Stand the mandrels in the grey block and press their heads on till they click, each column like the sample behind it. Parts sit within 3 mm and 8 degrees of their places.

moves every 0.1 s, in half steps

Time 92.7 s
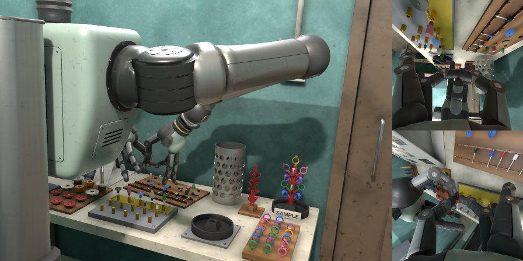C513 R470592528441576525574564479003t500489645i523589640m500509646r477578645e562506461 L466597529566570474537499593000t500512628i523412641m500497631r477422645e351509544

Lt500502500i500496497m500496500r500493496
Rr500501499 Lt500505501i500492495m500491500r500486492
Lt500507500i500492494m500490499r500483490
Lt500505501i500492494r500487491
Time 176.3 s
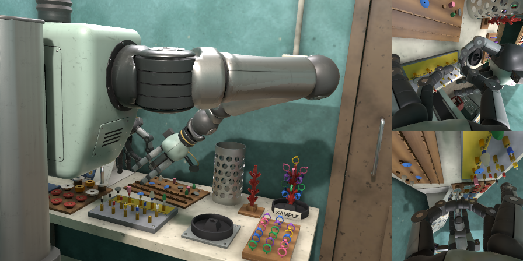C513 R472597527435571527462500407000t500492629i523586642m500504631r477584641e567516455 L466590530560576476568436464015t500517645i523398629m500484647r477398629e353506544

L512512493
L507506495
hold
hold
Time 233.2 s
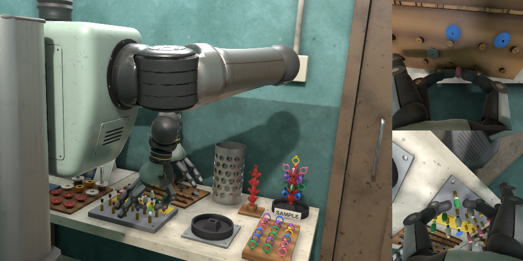C513 R474615488485599501409486461021t500479629i523586641m500518631r477587641e550511478 L487624573511599501416509553007t500515628i523401632m500490630r477401632e419519539

Rt500499500i500513491m500502500r500513491 Lt500495497i500506505m500508496r500506505
Rt500501500i500512491r500511491 Lt500495498i500506505r500506505
Rt500502500i500509493r500509492 Li500507505m500507497r500507505
Ri500506495 Li500507505r500507504
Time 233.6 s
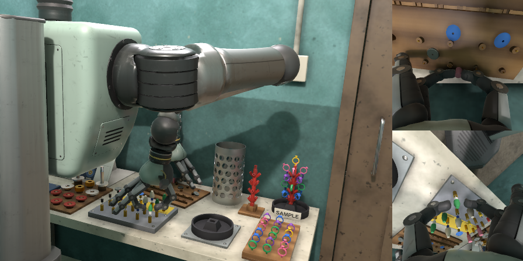C513 R474615488485599501409486461022t500479629i523600631m500519631r477600631e550511478 L487624573511599501416509553007t500514628i523409638m500490630r477409638e419519539

Ri500504497 Lr500507504
Rr500501499 Li500505503r500507504
Lr500507504
R499494498 L497496497r500507504
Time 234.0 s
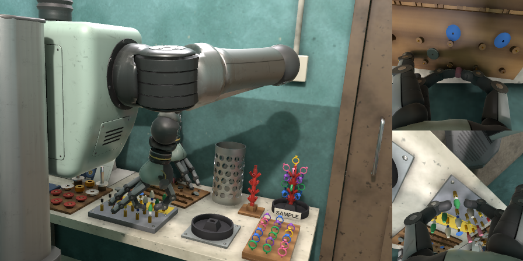C513 R474615488485599501409486461021t500480629i523603629m500519631r477601629e550511478 L487624573511599501416509553007t500514628i523414642m500490630r477417643e419519539

R499472498 L495482498i500503502r500506503
R504450499502500499500 L489468498
R526458490502504499500 L473464491500506500500
R552478480499512498500r500500501 L456464480500512500500i500500499
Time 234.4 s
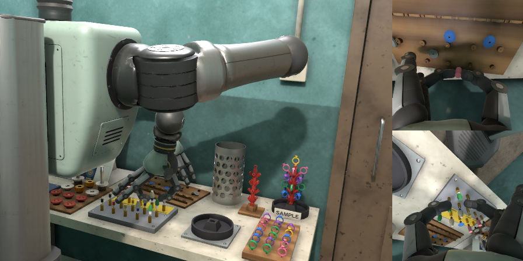C513 R479607487485599502408487463021t500480629i523603629m500519631r477601629e554506473 L483618571511599501417509556007t500514628i523416643m500490630r477421645e415514541

R576486480499522498500 L443462457500516500500
R593486486499530496500t500498500m500501500r500501500e561488402 L431462432500520500500i500500499r500501500e423454523
R594486501499542496500e549488409 L427464414500520500500i500504502e423450512
R587488520498554494500e532494428 L428466405498520501500i500506503e431460509
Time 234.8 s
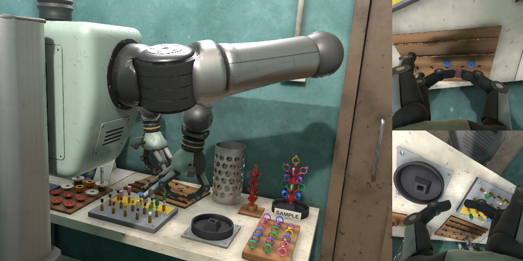C513 R499604486488599505401488490023t500479629i523603629m500519631r477602630e566504453 L469610556512599500426508567007t500514628i523418643m500490630r477423645e398503546

R572494543496560495500e514496469 L433470401498522501500e439470502
R558500568493564494500 L436474400498522501500
R538504588493566494500 L439478397498522501500
R522508603494564496500 L443482395498522501500
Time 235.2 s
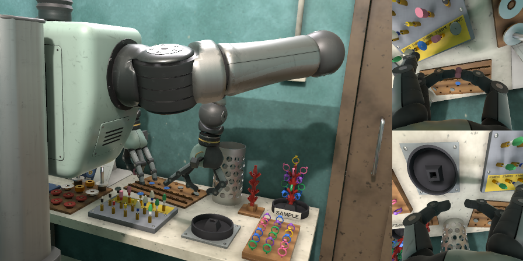C513 R511605502494600505408492539024t500478629i523603629m500520631r477602630e566503453 L455605533511599498439509579007t500514628i523422645m500490630r477422645e385497546

R505510614497558497500 L448484391498522501500e483480496
R492514619497548497500 L454488389498522501500
R481518619499532498500e435510593 L462494388499522503500
R471520616499516498500 L474502397500522500500
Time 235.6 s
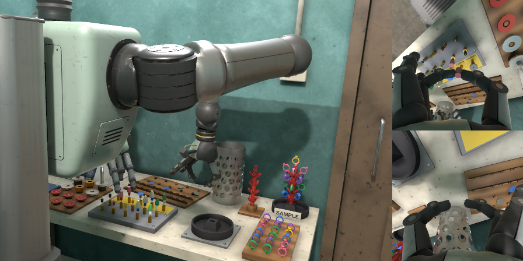C513 R509608529496600503425495566024t500478629i523603629m500520631r477602630e555506471 L446603510510599496453508588007t500514628i523422645m500490630r477422645e384494546

R465522616 L493510419500520500500
R456526611502500499500 L507520446498514501500
R451528602 L509526473498508501500
R446530589 L505524490
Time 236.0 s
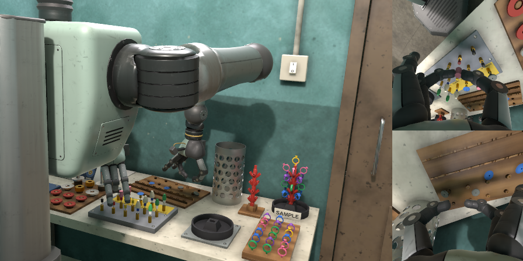C513 R499615553496600503426495567024t500478629i523603629m500520631r477602630e537511489 L447608500510599495461508592007t500514628i523422645m500490630r477422645e393498545

R451528562 L499514498
R462526536
R480526516 L500500496
R494528502e483514511
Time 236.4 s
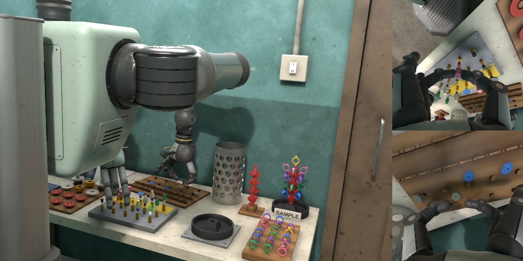C513 R492621560496600503426495567024t500478629i523603629m500520631r477602630e524517496 L447609500510599495461509592007t500514628i523422645m500490630r477422645e394499546

R501516497e493508505
Re498504501
hold
hold
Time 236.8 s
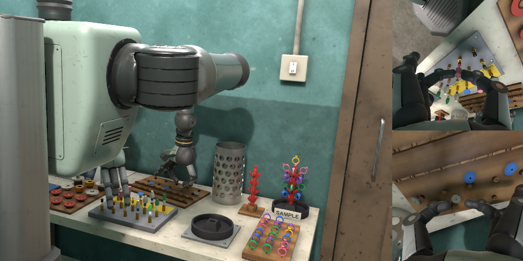C513 R492622560496600503426495567024t500478629i523603629m500520631r477602630e524518497 L447609500510599495461509592007t500514628i523422645m500490630r477422645e394500546

L500500500t500492496i500498499m500513493r500497499
L502504499t500488493m500519487
L502508499t500488492i500499499m500520486r500499500
L502508499t500487492i500501500m500520486
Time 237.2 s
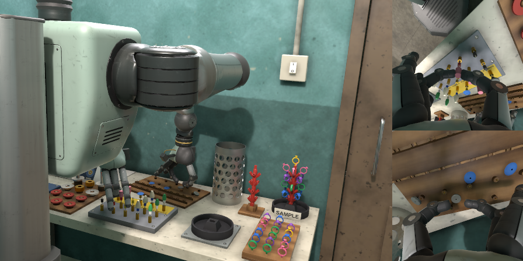C513 R492622560496600504426495567024t500478629i523603629m500520631r477602630e524518497 L447611500510599495461509592006t500514628i523421644m500490630r477420644e394500546

L502508499r500502501
L499508498
L499506498
L499506498
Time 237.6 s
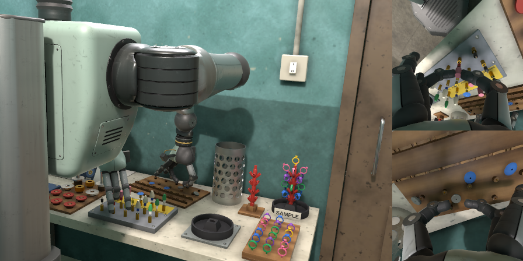C513 R492622560496600504426495567024t500478629i523603629m500520631r477602630e524518497 L448612500510599495461509592006t500514628i523422645m500490630r477421645e395502546

hold
L499504496
L499506496
L499506498
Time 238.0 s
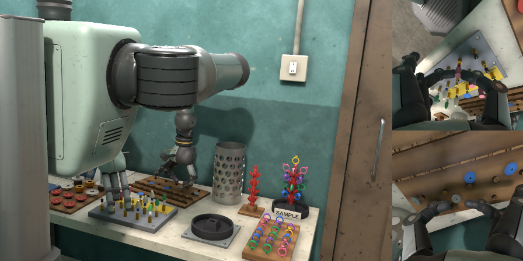C513 R492622560496600504426495567024t500478629i523603629m500520631r477602630e524518497 L448613500510599495461509592006t500514628i523422645m500490630r477421645e395503546

L499498498
hold
hold
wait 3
L499502498
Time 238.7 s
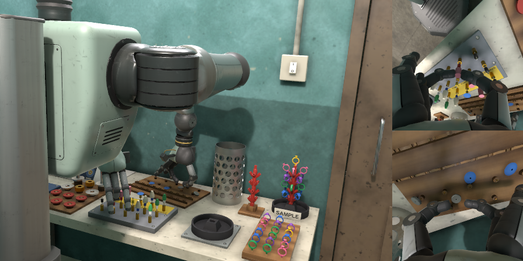C513 R492622560496600504426495567024t500478629i523603629m500520631r477602630e524518497 L448613500510599495461509592006t500514628i523422645m500490630r477421645e395503546

L499508498
L499512498
L497512499
L497510499
